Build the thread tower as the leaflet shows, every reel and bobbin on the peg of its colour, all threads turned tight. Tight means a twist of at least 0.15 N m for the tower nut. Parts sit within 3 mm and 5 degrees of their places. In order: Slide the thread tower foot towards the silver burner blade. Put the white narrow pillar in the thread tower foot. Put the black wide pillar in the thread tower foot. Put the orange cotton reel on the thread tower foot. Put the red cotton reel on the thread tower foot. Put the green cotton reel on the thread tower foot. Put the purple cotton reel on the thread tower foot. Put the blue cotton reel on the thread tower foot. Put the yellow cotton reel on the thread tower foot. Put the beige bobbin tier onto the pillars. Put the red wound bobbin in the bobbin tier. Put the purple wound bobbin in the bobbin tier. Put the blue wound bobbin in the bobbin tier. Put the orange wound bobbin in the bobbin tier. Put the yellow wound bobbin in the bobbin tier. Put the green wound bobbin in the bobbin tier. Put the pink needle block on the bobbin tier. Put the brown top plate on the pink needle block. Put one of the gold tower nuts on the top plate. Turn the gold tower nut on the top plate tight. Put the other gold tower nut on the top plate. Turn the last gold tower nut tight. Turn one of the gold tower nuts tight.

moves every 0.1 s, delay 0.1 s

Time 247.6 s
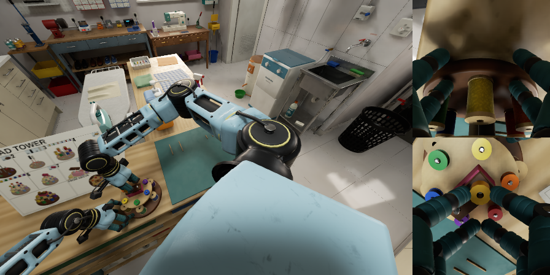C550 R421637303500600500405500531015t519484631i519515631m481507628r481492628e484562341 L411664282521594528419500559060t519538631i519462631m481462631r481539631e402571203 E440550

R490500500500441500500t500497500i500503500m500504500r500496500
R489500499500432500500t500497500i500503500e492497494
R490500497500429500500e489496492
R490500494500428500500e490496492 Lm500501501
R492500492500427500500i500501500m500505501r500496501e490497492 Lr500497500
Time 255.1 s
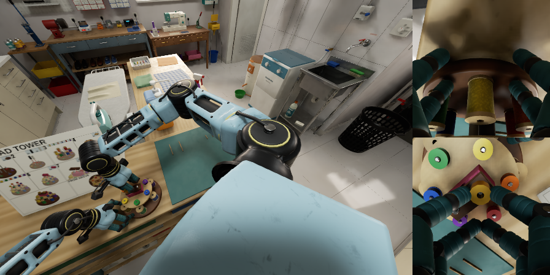C550 R421638303500600500403500522015t519484631i519515631m481507628r481493628e484562341 L411664282521594529419500559060t519538631i519462631m481462631r481539631e402571203 E440550

R489500499500434500500t500497500i500503500m500503500r500497500 Lr500491500
R489500497500430500500m500503500
R490500495500429500500 Lm500507501
R492500492500429500500
R494500491500429500500i500501500m500506502r500494502e490497492
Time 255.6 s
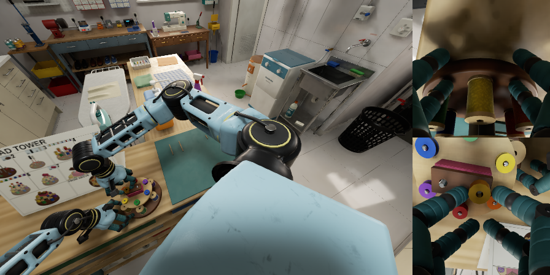C550 R417638302500600500424500435021t519481631i519518631m481510628r481490628e481561338 L411664282521594529419500559060t519538631i519462631m481461631r481538631e403571203 E440550

R496499489500429500500m500507503r500493502e490496492
R497499489500429501500m500507503r500492502e491496493
R500500488500429501500m500505502e494498495 Lm500507500
R502500489500429500500m500504501r500496501e497499497
R505500490500429500500e496498497
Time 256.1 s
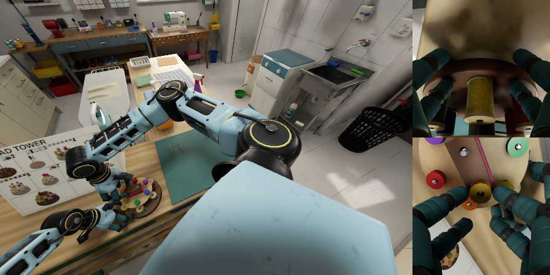C550 R415638298500600500515500401022t519481631i519519631m481517631r481482630e478560336 L411664282521594528419500559060t519538631i519462631m481461631r481538631e403571203 E440550

R506500490500429500500 Lm500508500
R508500492500431500500
R509500494500437500500t500505500i500496500m500496500r500504500
R507500497500455500500
R504500499500479500500t500502500i500499499m500498500r500502500
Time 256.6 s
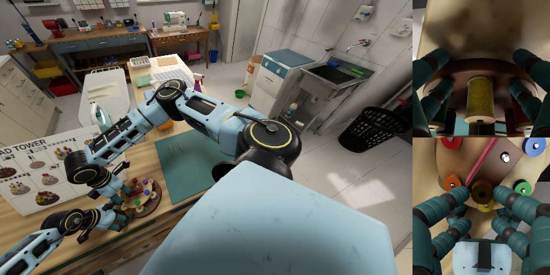C550 R418638294500600500589500455019t519483631i519518632m481518631r481482631e478559336 L411664282521594529419500559060t519538631i519462631m481462631r481538631e403571203 E440550

R499500501500511500500t500504498i500490496m500493497r500507497e499500499
R495500503500538500500t500510495i500481492m500485493r500515494
R492500505500557500500t500513494i500477490m500481491r500519491e497500497
R492500508500566500500t500513494i500477489m500484492e498501498
R494499509500569500500m500490495e499501499
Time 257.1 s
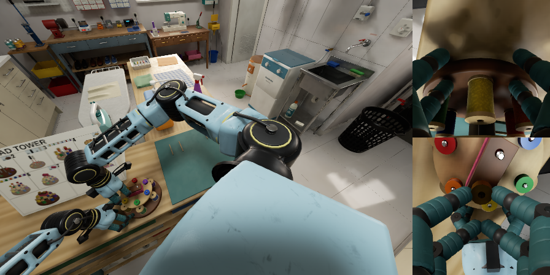C550 R417638295500600500572500430015t519485630i519516631m481506626r481494627e478560335 L411664282521594529419500559060t519538631i519462631m481462631r481538631e403571203 E440550

R496499511500570500500i500478490m500491496r500509496e501501501
R498499511500571500500
R500499512500571500500 Lr500491499
R502499511500571500500
R505499511500571500500e507502506
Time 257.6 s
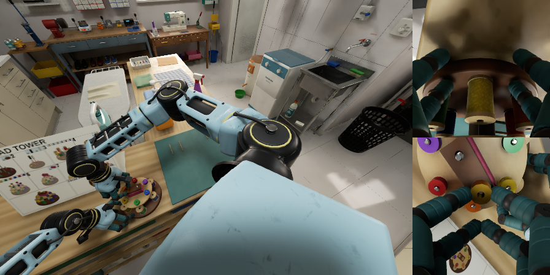C550 R415637299500600500480500402015t518485630i519516631m481506627r481494627e479560336 L411664282521594529419500559060t519538631i519462631m481462631r481538631e403570202 E440550

R507500509500571500500e507501506 Lm500508500
R509500508500571500500e507500506
R510499506500571500500i500480491r500508496 Lr500493500
R511499504500571500500
R511500501500569500500
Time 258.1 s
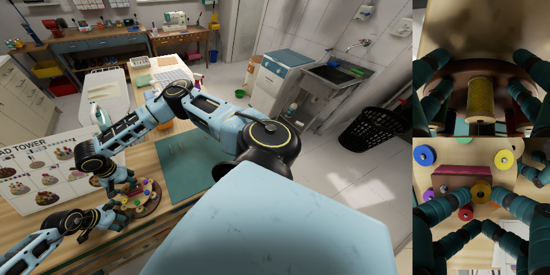C550 R418638303500600500407500464015t518485630i519515630m481506627r481494627e482561339 L411664282521594528419500559060t519538631i519462631m481462631r481537631e403571203 E440550

R509500499500560499500t500509497i500485494m500494497r500506497e506502504
R504499499500525499500t500503499i500495498m500498499r500502499e501499501 Lr500494500
R497499500500485500500t500499500i500501500m500501500r500499500e496496498
R492499499500453500500t500498500i500503500m500503500r500498500 Lr500494501
R489500499500437500500i500502500m500502500r500498500
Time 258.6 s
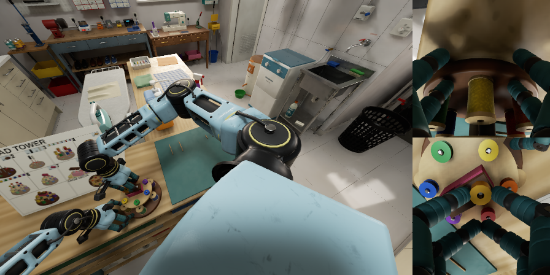C550 R420637303500600500400500506018t518483630i519516631m481507627r481493627e484561340 L411664282521594528419500559060t519538631i519462631m481462631r481537631e402571203 E440550

R490500497500431500500
R490501495500430500500
R491500492500429500500e489498491 Lr500495500
R493500491500429500500e490496492
R495500489500429500500t500501500m500505501r500496501e490496492
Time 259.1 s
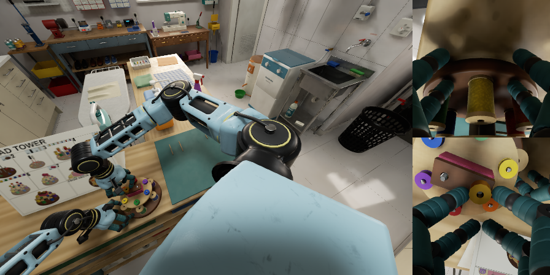C550 R416638301500600500439500421020t518482630i519518631m481508627r481491627e480561338 L411664282520594529419500559060t519538631i519462631m481462631r481537631e402571203 E440550

R497500489500429500500e493498494 Lr500496500
R500500489500429500500m500504501r500496501e494498495
R502499489500429500500e495497496
R504500489500429500500
R506500490500429500500
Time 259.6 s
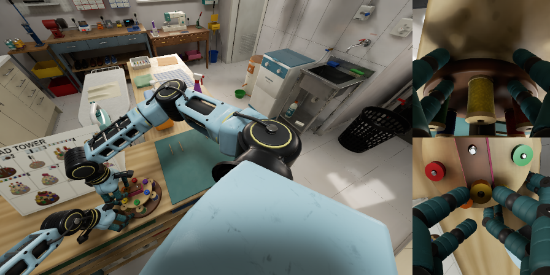C550 R415637297500600500534500406020t518482630i519518631m481513628r481487628e478560335 L411664282521594529419500559060t519538631i519462631m481462631r481537631e402571203 E440550

R508500492500431500500 Lr500497500
R509500495500437500500t500503501i500496500m500502503r500498503
R507500497500455500500t500505499i500491497m500497500r500504500e502498502
R504500499500479500500t500514494i500477490m500482493r500518492e501497501 Lr500497501
R499500501500511500500t500521489i500467481m500471483r500529483e499499499
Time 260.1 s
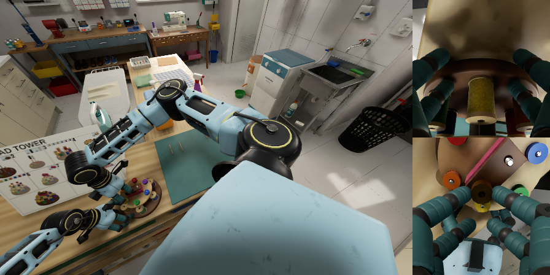C550 R418637294500600500593500464016t518484631i519517631m481512629r481488629e478559336 L411664282521594529419500559060t519538631i519462631m481462631r481537631e402571203 E440550

R495500503500538500500t500518491i500471485m500479488r500521488
R492500506500557500500t500517492i500473486m500484491r500516491
R492500508500566500500t500514494i500477489m500488494r500512494e498501498 Lr500498501
R494500509500569500500i500476488m500487493r500513493
R495500510500570500500i500476489m500487494r500513494 Lm500507500
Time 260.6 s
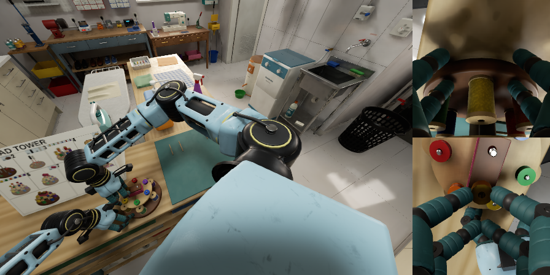C550 R416638296500600500557500418014t518486630i519515630m481506627r481495627e477560335 L411664282520594529419500559060t519538631i519462631m481462631r481537631e402571203 E440550

R498500511500571500500t501514495i500477490m500488494r500512494 Lr500498500
R500500511500571500500e505502504
R502500511500571500500t500513495i500479491m500489495r500511495e506500505 Lm500506501
R504500511500571500500t500513495i500481491m500490495r500510495e507500506 Lr500499500
R507500509500571500500t500512495i500482492m500491496r500509496e507501506
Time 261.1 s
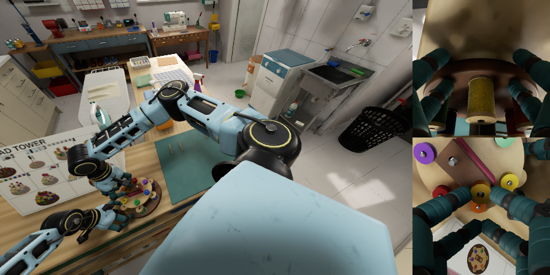C550 R415638300500600500461500408014t518485630i519515630m481506627r481495627e479561336 L411664282521594529419500559060t519538631i519462631m481462631r481537631e402571203 E440550

R508500508500571500500t500511496i500483493m500492496r500507496e509503507
R510500506500571500500i500484494m500493497r500507497e509502507
R511500504500571500500t500510496i500485494m500494497r500506497e508503506
R511500501500569500500e508502506 Lr500499501
R510500499500564500500t501510497m500495498r500505498e506504504
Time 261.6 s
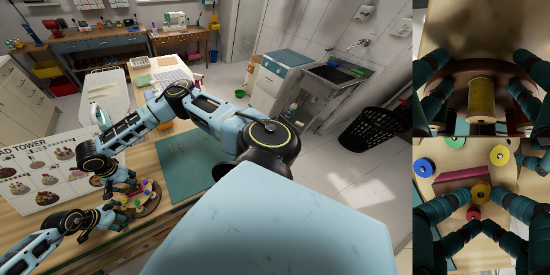C550 R419638303500600500401500483014t518485630i519515631m481506628r481494627e482561339 L411664282521594528419500559060t519538631i519462631m481463631r481537631e402571203 E440550

R507500498500545500500t501509497i500486495e503503502
R503500499500525500500e500501500 Lm500505500
Ri500487495m500495498r500505498 Lr500500501
Rm500496498r500504498
Rt500508497i500488495
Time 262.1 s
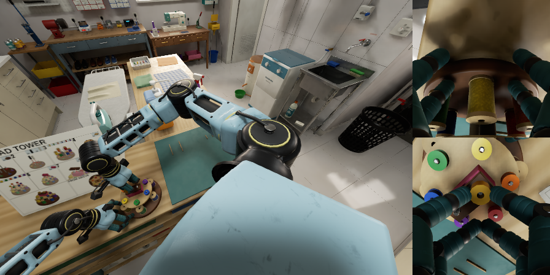C550 R421638303500600500405500532014t519484630i519515631m481506628r481494628e484562341 L411664282521594528419500559060t519538631i519462631m481463631r481538631e402571203 E440550

Rm500497498r500503498
R498500500500488500500t500504499i500494498m500498499r500502499 Lm500504500
R495500501500468500500t500501500i500501500m500499500r500501500
R491500500500449500500t500498500i500502500m500502500r500498500
R489500499500436500500t500497500i500503500m500503500r500497500
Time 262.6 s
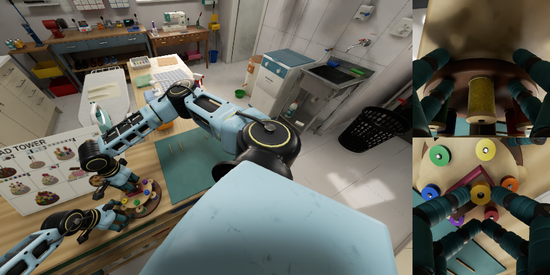C550 R420638303500600500401500514017t518483631i519516631m481507628r481493628e484562341 L411664282520594529419500559060t519538631i519462631m481463631r481537631e402571203 E440550

R488501498500430500500r500497500e489497492 Lr500501500
R489501496500427500500e489495492
R491500493500427500500m500503501r500497501 Lm500504501
R493500491500427500500t500501500m500506502r500494502
R495500490500426500500
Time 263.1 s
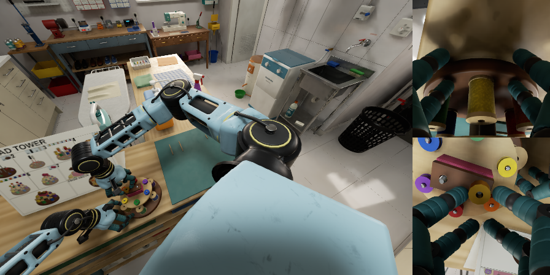C550 R416638301500600500434500425022t518480631i519519631m481511628r481490628e480561338 L411664282521594529419500559060t519538631i519462631m481463631r481537631e402571203 E440550

R496500489500426500500m500504501r500496501e492497493 Lm500503501
R499500488500426500500m500503501r500497501
R501500488500427500500t500499500m500503501r500497501
R504500489500428500500
R506500491500430500500i500501500e500497500
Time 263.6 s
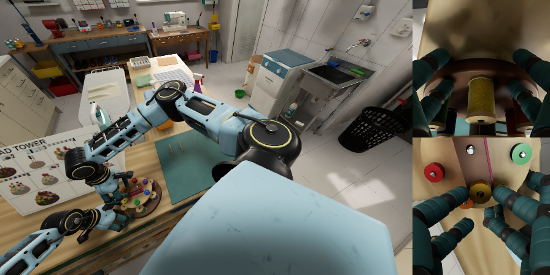C550 R415638297500600500532500405022t518481631i519519631m481516630r481484630e477560335 L411664282521594528419500559060t519538631i519462631m481462631r481537631e403571203 E440550

R507500494500443500500t500501500i500498500m500499500r500501500e499496500 Lr500502501
R505500496500464500500t500506499i500491498m500492498r500508498
R501500500500495500500t500504500i500496500m500498500r500502500
R497500503500526500500t500501500i500497499m500499500r500501500
R494500507500550500500t500505497i500490496m500493497r500507497 Lm500502500r500502500
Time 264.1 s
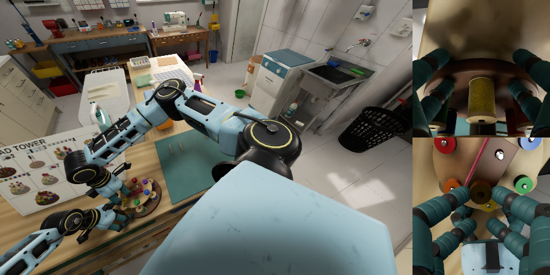C550 R417638295500600500577500436018t518483631i519517631m481513630r481487630e477559335 L411664282521594529419500559060t519538631i519462631m481463631r481538631e402571203 E440550

R494500509500564500500t500511495i500482492m500485493r500515493
R496500511500570500500t500512495i500481492m500484493r500516493e503502502
R498500512500573500500t500512496i500481492m500488495r500512495e504501503 Lm500502501
R501500512500574500500i500481492e506499505
R503500512500574500500e506502505 Lm500502501r500503501
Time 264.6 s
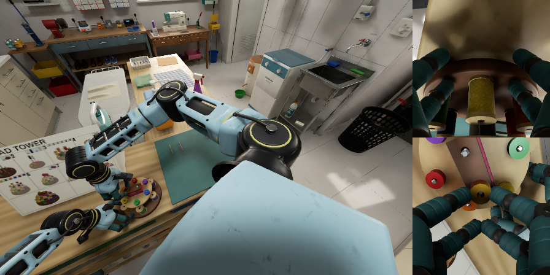C550 R415638299500600500497500400014t518485630i519515630m481506627r481494627e478560336 L411664282521594529419500559060t519538631i519462631m481462631r481537631e402571203 E440550

R506500511500573500500e507502506
R508500509500573500500e508501507
R510500507500574500500
R511500505500574500500 Lm500501501
R511500503500573500500
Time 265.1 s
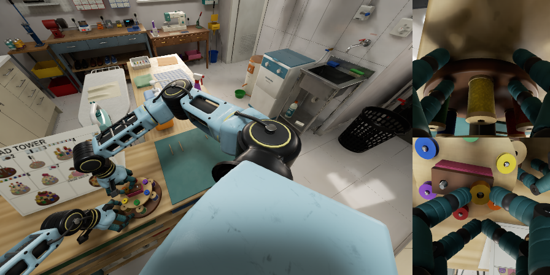C550 R418638303500600500412500452014t518484630i519514630m481506627r481494627e481561338 L411664282521594529419500559060t519538631i519462631m481462631r481537631e402571203 E440550

R511500500500570500500t501509497i500485494m500494497r500506497e507502505
R509500499500557500500t501505499i500491497m500499500r500501500 Lr500504501
R506500499500536500500t501504499i500494498m500502501r500498501
hold
R501500500t500506498i500491497m500499499r500501499
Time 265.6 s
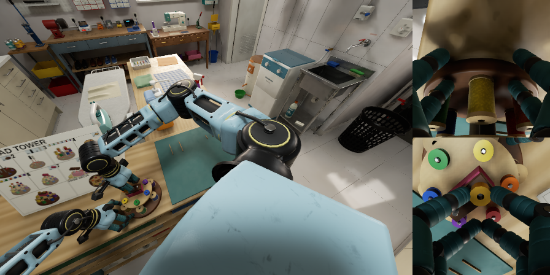C550 R421638303500600500404500530016t518483631i519515631m481507628r481493628e484562341 L411664282521594529419500559060t519538631i519462631m481463631r481538631e402571203 E440550

Rt500507497i500489496m500496498r500503498
Rt500509497i500487495m500495498r500505498
Rt500507497i500490496 Lm500500501
Rt500502500i500497499m500499500r500501500 Lr500504500
R500500501500498500500t500499500i500501500m500502500r500498500
R498500502500486500500t500496500i500503500m500504500r500496500
R496500502500472500500t500497500i500503500
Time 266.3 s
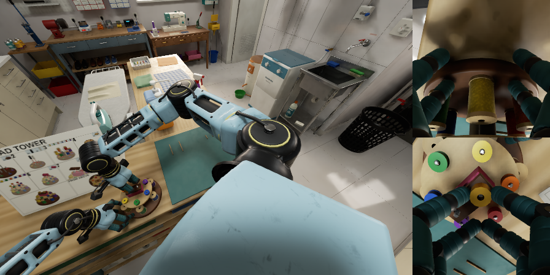C550 R421638303500600500405500531018t518482631i519517631m481508628r481492628e484562341 L411664282521594529419500559060t519538631i519462631m481463631r481538631e402571203 E440550

R493500501500454500500 Lm500499500
R490500500500441500500t500501500m500506501r500494501e493497495
R489500498500433500500t500501500i500501500m500507502r500493502e490495493
R489499496500429500500t500500501m500508502r500492502 Lm500499501r500505501
R490499493500428500500t500499500m500506502r500494502
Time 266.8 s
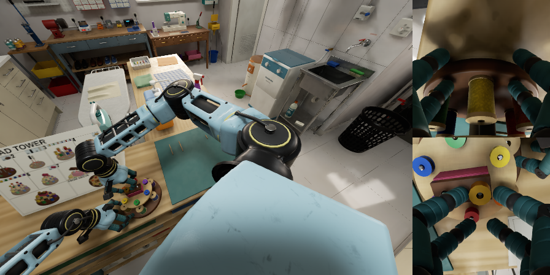C550 R418638303500600500408500461022t518481631i519519631m481515629r481485629e482561339 L411664282521594529419500559060t519538631i519462631m481462631r481537631e402571203 E440550

R492500492500429500500
R495500492500437500500r500498501
R497500493500448500500e494497495
R499500495500466500500
Lr500506500
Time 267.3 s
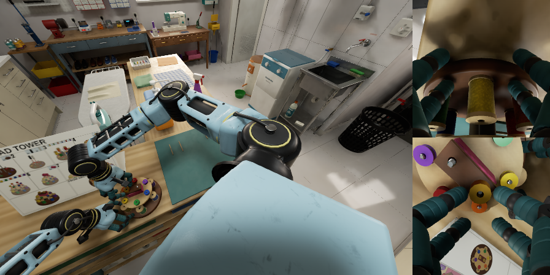C550 R415638300500600500472500404023t518480631i519519631m481519631r481481631e479561337 L411664282521594529419500559060t519538631i519462631m481462631r481537631e402571203 E440550

hold
Rr500499500
hold
Lm500498501
R500500501500499500500 Lr500506501
R501499501500498500500
Rt500504500i500496500m500496500r500504500
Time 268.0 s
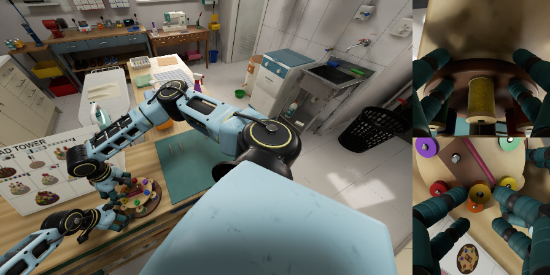C550 R415638299500600500482500402024t518480631i519519631m481519631r481480631e478560336 L411664282521594528419500559060t519538631i519462631m481463631r481538631e402571203 E440550

hold
R500500500500499500500t500504500r500504500
Rt500504500i500501500m500496500r500504500
Rt500499500m500496500r500504500 Lr500507500
Rr500504500 Lm500497501
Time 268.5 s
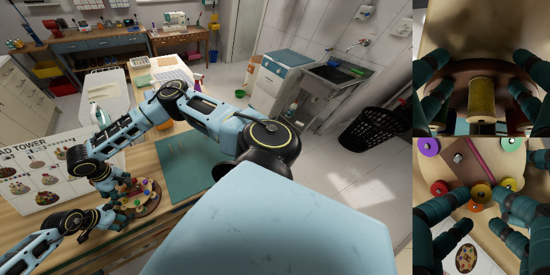C550 R415637299500600500484500401018t518483631i519517631m481515631r481484631e478560336 L411664282521594529419500559060t519538631i519462631m481463631r481538631e402571203 E440550

Rm500496500r500504500
Rm500496500r500504500
Rr500504500
Rm500496500r500504500
Rm500496500r500504500
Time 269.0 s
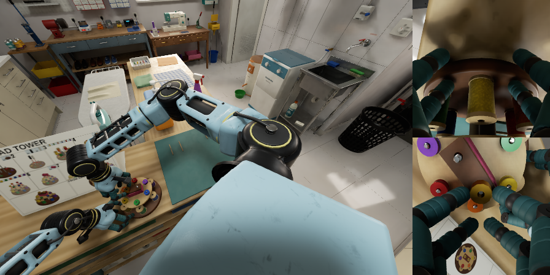C550 R415637299500600500484500401020t518482631i519518631m481510631r481490631e478560336 L411664282521594528419500559060t519538631i519462631m481462631r481538631e402571203 E440550

Rm500496500r500504500
Rm500498500r500502500
Rt500510497i500484495m500486493r500514493
Rt500504500i500496500m500497500r500503500 Lm500496501r500508501
Rt500501500i500498500m500497499r500503499
Rt500511496i500483493m500482491r500518491
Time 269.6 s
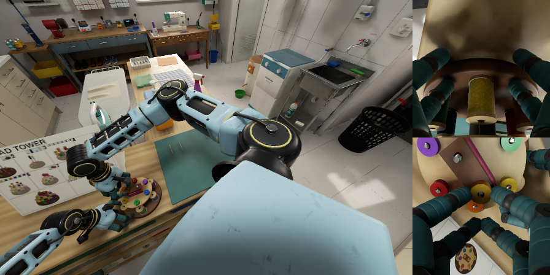C550 R415637299500600500484500401017t518484631i519517631m481506631r481493631e478560336 L411664282521594529419500559060t519538631i519462631m481463631r481538631e402571203 E440550

Rt500521489i500468482m500469478r500532478
Rt500526485i500462474m500464470r500537470 Lm500496500r500508500
Rt500524486i500463475
R500499501500504500500t501525487i500462475m500464471
R501499502500510500500t501524487r500537470
R501499503500516500500 Lm500496501
R501500503500520500500 Lr500509500
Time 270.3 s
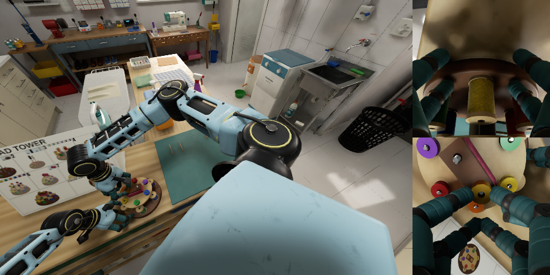C550 R415638300500600500479500402013t518486629i519515630m481504630r481495631e479560336 L411664282521594529419500559060t519538631i519462631m481462631r481537631e402571203 E440550

R501500504500522500500
R502499504500522500500
R502499503500518500500
R501500502501512500500 Lm500495501
hold
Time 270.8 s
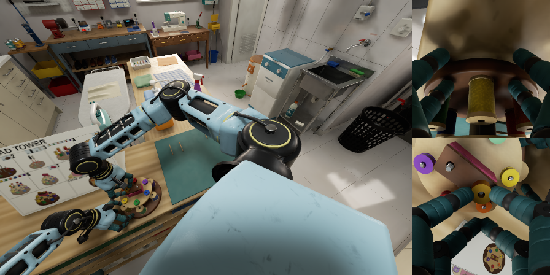C550 R416638301500600500452500412013t518486629i519515630m481504630r481495631e480561337 L411664282521594529419500559060t519538631i519462631m481462631r481538631e402571203 E440550

hold
hold
hold
R501499501500507500500
R501499502500514500500
R502499503500519500500 Lm500494501r500509501
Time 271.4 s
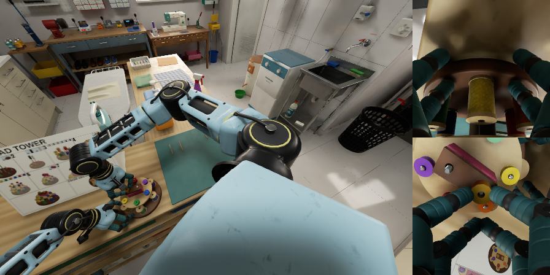C550 R416638301500600501447500415013t518486630i519515630m481504630r481495631e480561337 L411664282521594529419500559060t519538631i519462631m481462631r481538631e402571203 E440550

R502500503500521500500
R503500503500522500500e502498502
R503500502500521500500 Lr500510500
R502499501500515500500
R503499499499508499500
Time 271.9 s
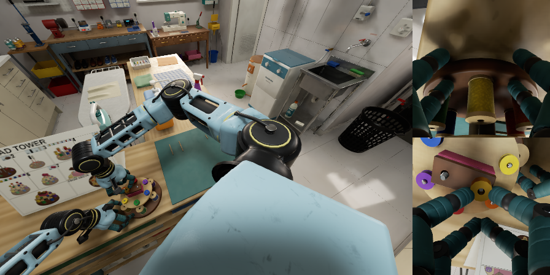C550 R417638303499600501425500434011t518486629i519514630m481504630r481495631e481561338 L411664282521594529419500559060t519538631i519462631m481462631r481537631e403570202 E440550

hold
Lr500512500
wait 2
Rt500512495i500480490m500480488r500521488 Lr500513500
Rt500499500i500499500m500501500r500501500 Lm500496500
Rt500498500i500502500m500502500r500498500
Rt500496500i500504500m500504500r500496500
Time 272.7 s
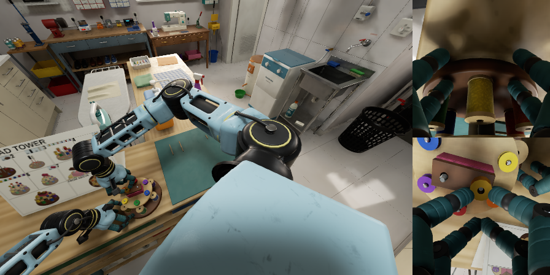C550 R417637303500600500422500437013t518485629i519515630m481505631r481494631e481560338 L411664282521594528419500559060t519538631i519462631m481462631r481537631e403570202 E440550

Rt500494501i500505500m500510500r500489500 Lr500512500
Rt501493501i500505500m500512500r500488500 Lm500495501
Ri500504500
Rt500501501i500501500
Ri500499500m500503500 Lm500494501r500510500
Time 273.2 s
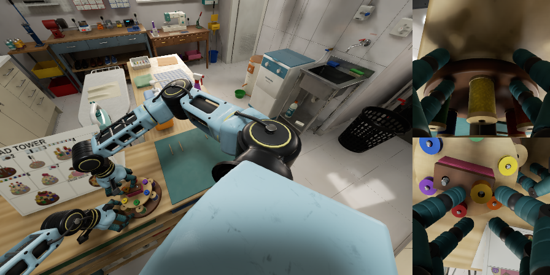C550 R417637302500600500422500437028t519477631i519521631m481517631r481483631e481561338 L411664282521594529419500559060t519538631i519462631m481463631r481539631e402571203 E440550

hold
Rr500499500
hold
Lm500494501r500509500
hold
Rt500497500i500502500m500503500r500497500
Lm500494501
Rt500498500m500502500 Lr500508500
hold
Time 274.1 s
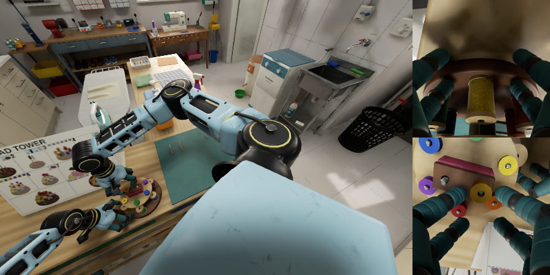C550 R417637302500600500422500437027t518478631i519521631m481522631r481478631e481561338 L411664282521594528419500559060t519538631i519462631m481462631r481539631e402571203 E440550

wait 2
R500498500 Lr500507501
R501489500
R505479502500501500500 Lm500494501
R520474511500504500500 Lm500494501r500507500
R538476521500508500500
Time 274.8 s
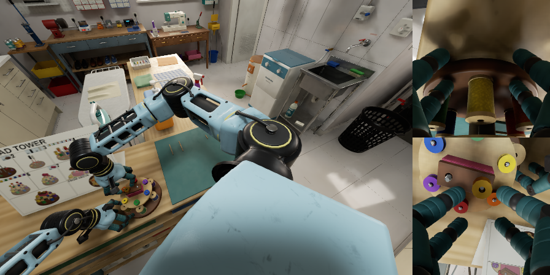C550 R418633303500600500422500438029t518477631i519522631m481522631r481477631e482559339 L411664282521594529419500559060t519538631i519462631m481462631r481539632e403571203 E440550

R554488529500510500500e551488532 Lr500507500
R562499533500512500500
R566509534500513499500 Lr500506500
R566513534500513499500
R566515534500513499500
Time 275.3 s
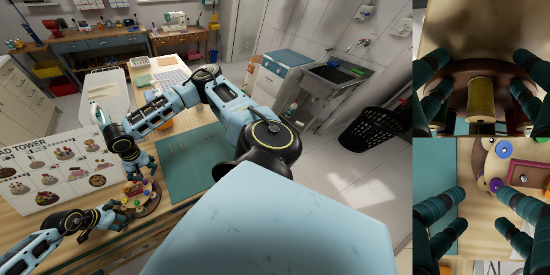C550 R439631315499600500413499450029t518477631i519522631m481522631r481477631e501556351 L411664282521594528419500559060t519538631i519462631m481462631r481539631e402571202 E440550

R566516534500513499500
R566516534500513499500 Lm500494500
R565516535500513499500
R565516534500512499500 Lr500505500
R565515534500512499500
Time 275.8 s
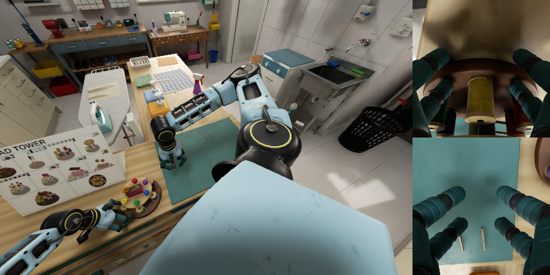C550 R466637329499600500406499466029t518477631i519522631m481522631r481477631e531557354 L411664282521594528419500559060t519538631i519462631m481462631r481539631e402571202 E440550

R565515534500512499500
R565515533500513499500
R564515534501513499500
R564515533501513499500e551492468 Lm500495501r500505500
R564515534501513499500e546493467 Le502504502
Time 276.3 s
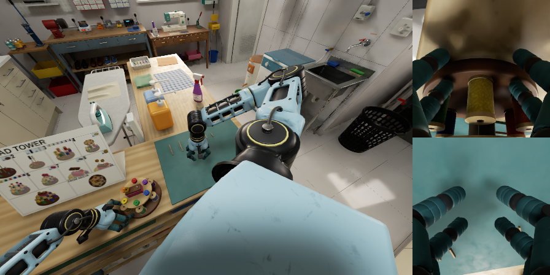C550 R492643343499600500401499484029t518477631i519522631m481522631r481477631e558554346 L410664282521594528419500559060t519538631i519462631m481462631r481539631e402571203 E440550

R565515533500513499500e540494467 Lr500504500e502501504
R564514533500513499500
R565515533500512499500
R564515534501512499500 Lr500504501
R565515533501512499500e517496480
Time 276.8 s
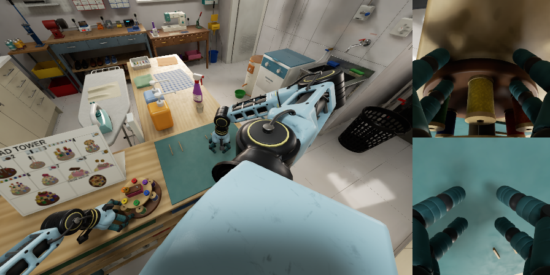C550 R518650358500600500400500501029t518477631i519522631m481522631r481477631e574551333 L410664282521594528419500559060t519538631i519462631m481462631r481539631e402571203 E440550

R564514533501513499500e513499484 Lr500503501
R564514534501513500500e510501487
R564514534500513500500e507503491
R563514533501512500500
R553511528501510499500
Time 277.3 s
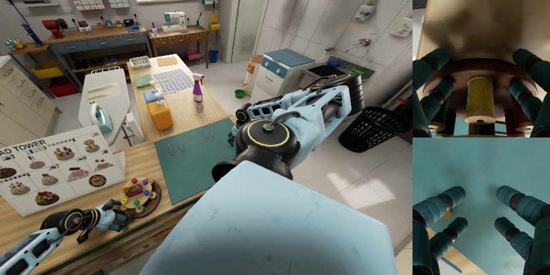C550 R545656372500600499402500520029t518477631i519522631m481522631r481477631e580550327 L410664282521594528419500559060t519538631i519462631m481461631r481539631e402571203 E440550

R541509521501508499500
R525505513 Lm500496501
hold
hold
hold
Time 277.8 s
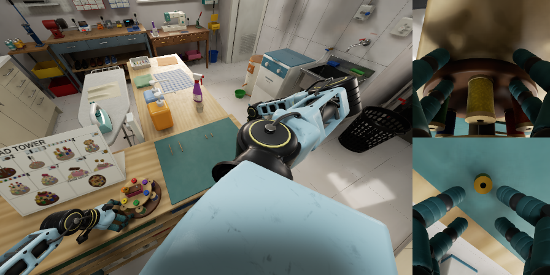C550 R558659379500600500404500528029t518477631i519522631m481522631r481477631e580552327 L410664282521594528419500559060t519538631i519462631m481462631r481539631e402571203 E440550

Lr500502500
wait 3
R499499498
hold
R499499498
hold
Lr500501501
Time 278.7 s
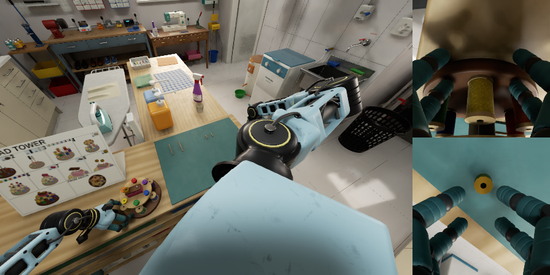C550 R558659379500600500404500528029t518477631i519522631m481522631r481477631e580552327 L410664282521594528419500559060t519538631i519462631m481462631r481539631e402571203 E440550

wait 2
R498505499 Lm500497501
R497511500
R497515500
R498515500
R499511500
